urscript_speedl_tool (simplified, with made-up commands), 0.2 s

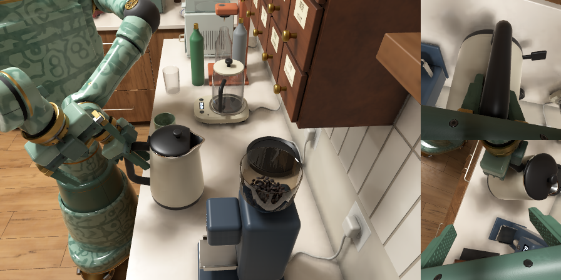R -229 432 418, 27 91 32, 69 -41 59, 110. L -178 591 562, 57 82 3, -5 0 100, 24. Camera 759, 0 68 74, 100 1 0

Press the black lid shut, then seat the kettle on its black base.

right: speedl(in_tool([0.000, 0.001, 0.000, 0.00, 0.00, 0.00]), a=5)
right: rq_move(0)
left: speedl(in_tool([0.000, 0.000, 0.000, -0.01, -0.05, 0.00]), a=5)
left: rq_move(255)
